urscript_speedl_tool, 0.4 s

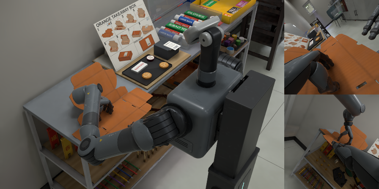R -4 1208 1088, -20 97 11, -85 -23 47, 28, tips 58 103 74, 33 143 97, 6 153 101, -22 144 97. L -215 1183 1245, -1 100 1, -63 1 -78, 50, tips 16 -14 124, 27 -81 125, 6 -80 124, -16 -80 121. Base. Camera 2002, -1 65 76, 100 2 0

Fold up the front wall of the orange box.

speedl(in_tool([-0.013, -0.043, 0.090, -0.15, -0.02, -0.04]), a=5) # right
rq_move(180) # right
set_thumb([0.000, 0.000, 0.000]) # right
set_index([0.000, 0.000, 0.000]) # right
set_middle([0.000, 0.000, 0.000]) # right
set_ring([0.000, 0.000, 0.000]) # right
speedl(in_tool([0.000, 0.000, 0.000, 0.00, 0.00, 0.00]), a=5) # left
rq_move(121) # left
set_thumb([0.000, 0.000, 0.000]) # left
set_index([0.001, 0.007, 0.000]) # left
set_middle([0.000, 0.000, 0.000]) # left
set_ring([0.000, 0.000, 0.000]) # left
set_base([0.000, 0.000, 0.000])
